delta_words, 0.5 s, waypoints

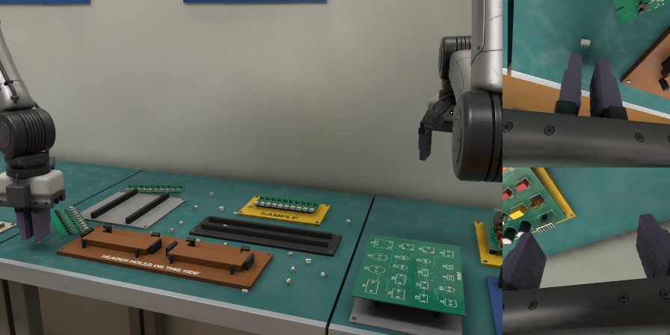R 364 234 868, 8 99 11, -83 0 56, 94. L -374 354 808, 0 100 -4, 99 0 -11, 13. Base. Camera 1186, 0 28 96, 100 0 0

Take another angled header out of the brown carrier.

R right 0 tipaway 0 L right 100 up 29 away 9 tipaway 17 cw 10 tipright 3 close 13
